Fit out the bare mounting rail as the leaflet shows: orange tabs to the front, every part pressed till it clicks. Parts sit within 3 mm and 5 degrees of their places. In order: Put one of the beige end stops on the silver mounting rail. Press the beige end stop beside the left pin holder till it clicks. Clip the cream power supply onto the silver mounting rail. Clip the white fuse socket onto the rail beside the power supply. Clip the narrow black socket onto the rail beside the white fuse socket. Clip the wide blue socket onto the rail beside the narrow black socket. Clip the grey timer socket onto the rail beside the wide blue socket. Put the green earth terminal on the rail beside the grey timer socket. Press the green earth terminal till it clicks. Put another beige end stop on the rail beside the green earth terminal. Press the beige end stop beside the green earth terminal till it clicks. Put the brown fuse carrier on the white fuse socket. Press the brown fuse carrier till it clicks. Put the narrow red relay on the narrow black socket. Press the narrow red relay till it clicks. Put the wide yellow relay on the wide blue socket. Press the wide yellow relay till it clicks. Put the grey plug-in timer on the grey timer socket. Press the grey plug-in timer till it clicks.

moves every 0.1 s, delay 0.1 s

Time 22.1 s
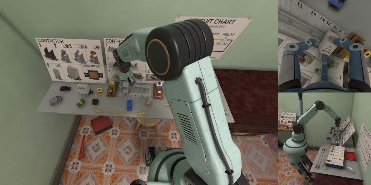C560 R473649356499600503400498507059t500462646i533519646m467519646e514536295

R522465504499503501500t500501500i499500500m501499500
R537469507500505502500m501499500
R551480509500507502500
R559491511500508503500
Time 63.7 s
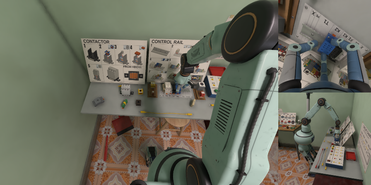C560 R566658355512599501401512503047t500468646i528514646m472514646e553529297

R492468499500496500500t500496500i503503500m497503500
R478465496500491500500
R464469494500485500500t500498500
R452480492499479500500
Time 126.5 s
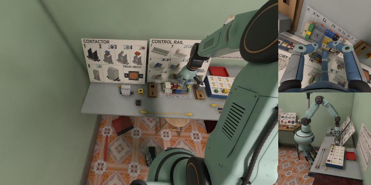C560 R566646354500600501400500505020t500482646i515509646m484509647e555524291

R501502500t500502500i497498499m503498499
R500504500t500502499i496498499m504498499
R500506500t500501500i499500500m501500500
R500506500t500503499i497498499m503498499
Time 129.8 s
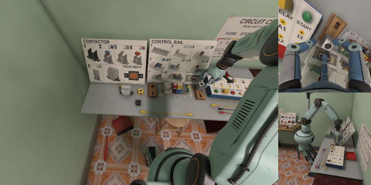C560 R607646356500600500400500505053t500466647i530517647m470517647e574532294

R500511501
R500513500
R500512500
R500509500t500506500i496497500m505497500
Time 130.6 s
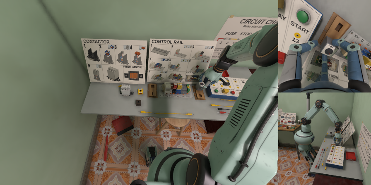C560 R607652356501600500400501505044t500472647i527515647m473515647e575535297

R500501500
Rt500504499i494497498m506497498
hold
hold
R500497500
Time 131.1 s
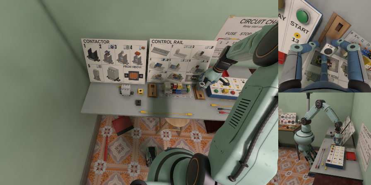C560 R607653356501600500400501505039t500476646i527514646m474513646e575535297

R499491500
R497479500
R493468499
R481461498
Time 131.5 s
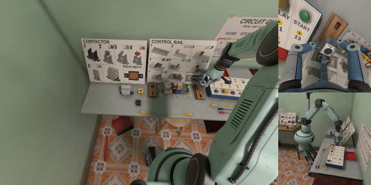C560 R606644356501600500400501505039t500476646i527513646m474513646e573531293

R469462497
R459476496
R453492496
R457510497500500500500
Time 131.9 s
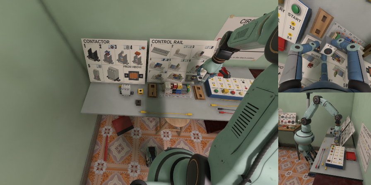C560 R592634355501600500400501505039t500476646i527513646m474513646e566524288

R466520497
R478519498
R489511499
R496504500
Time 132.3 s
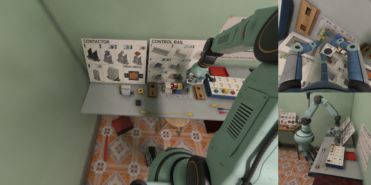C560 R579641354501600500400501505039t500476646i527513646m474513646e560523288

hold
R500500500
hold
hold
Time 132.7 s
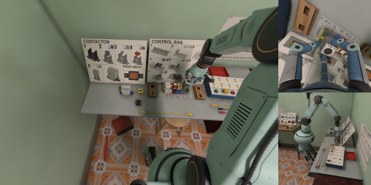C560 R578641354501600500400501505039t500476646i527513646m474513646e560523289

R499503500
R498506500499499501500
R498508500
R499508501499500501500
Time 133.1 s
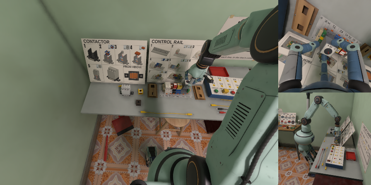C560 R578643354500600499400500504039t500476646i527513646m474513646e560525290

R499506500
R499504500
R500504500
R500505500
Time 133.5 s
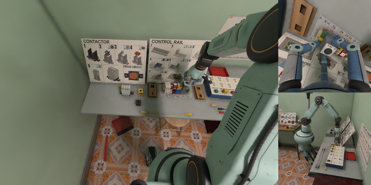C560 R577646354500600499400500504039t500476646i527513646m474513646e560526291

R500506500
R500505500
R500503500
hold
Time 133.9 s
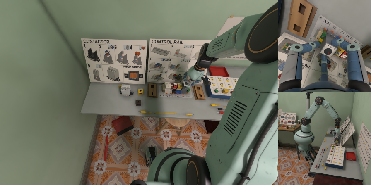C560 R577648354500600499400500505039t500476646i527513646m474513646e561527292

Ri494499499
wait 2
R500502500t500498500i497500499m503500499
Rt500493501i501503500m499503500
R500501500t500490501i503504501m496505501
R500498500i503505501m495505501
R500490500i503504501m496504501
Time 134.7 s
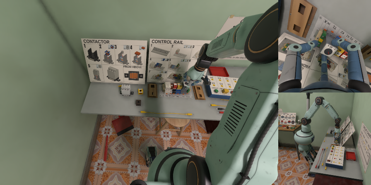C560 R577648354500600499400500505045t500470646i528515646m473514646e561527292

R499483500t500507500i495498500m505497500
R498486500501500500500t500512500i489494500m511494500
R497493500t500512500i489493500
R497498500501500499500t500511500i489493500m511494500
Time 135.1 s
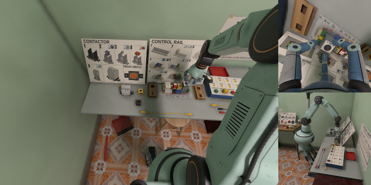C560 R577642354500600500400500504037t500474647i524514647m476514647e560524289

R498500500t500503499i496497498m504498498
Rt500505498i495497497m506497497
Rt500501499i498499499m502499499
Rt500504499i495497499m504497499
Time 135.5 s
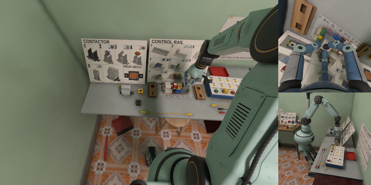C560 R576642354501600500400501505020t500482645i516509645m484509645e559524289

R499501500t500502502i499500502m500499502
R499503500t500502501i498499501m501499501
R500504500t500499500
R500506500t500503498i495497498m505497498
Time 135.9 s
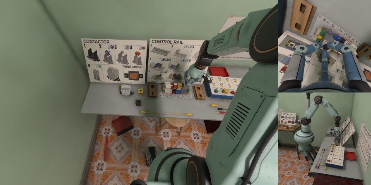C560 R576643354501600500400501504016t500484646i514508646m486508646e559524290

R500508500t500501500i499499500m501500500
R500510500t500504499i496498498m504498498
R501511500
R501512500m502500500
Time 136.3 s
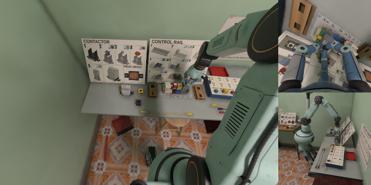C560 R576645354500600501400500504009t500487645i511505644m489506644e560525291

R500512499i499500501
R500511499
R500511500
hold
hold
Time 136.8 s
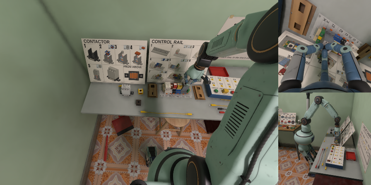C560 R576645355501600501400501505007t500488644i509505643m490506643e560525291

R500504500t500500501i501501502
R501498499t500497501i503502502m497502502
R502495497t500495502i506504503m495503503
R503493492t500494501i507504502m494503502
R506488482t500496501
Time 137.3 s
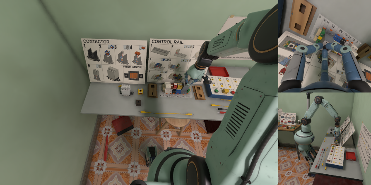C560 R576643353500600500400500504014t500484646i512507645m487508645e559523288

R511481471t500493501i507504501m494503501
R516477460t500483500i515509500m485509500
R518476454t500481500i516509500m484510500
R517477457m487508500
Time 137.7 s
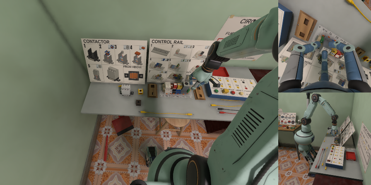C560 R582635339500600501400500505037t500472647i523513646m477513646e559514274

R514480465i507504500
R509486478
R504492488
R502497496
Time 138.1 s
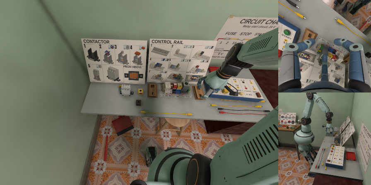C560 R587628327500600501400500504059t500462647i532519646m468519646e557510265

hold
hold
hold
hold
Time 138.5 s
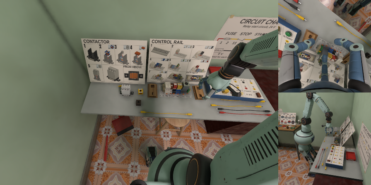C560 R587627326501600500400501504059t500462647i533519646m468519646e557510264

hold
hold
hold
hold
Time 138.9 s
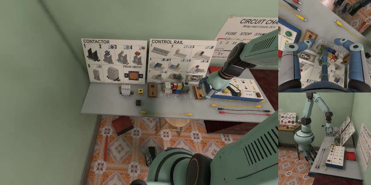C560 R587627326501600500400501504059t500462647i533519646m468519646e557510264

hold
hold
hold
hold
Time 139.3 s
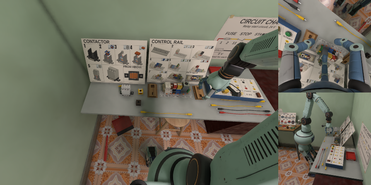C560 R587627326501600500400501504059t500462647i533519646m468519646e557510264

done
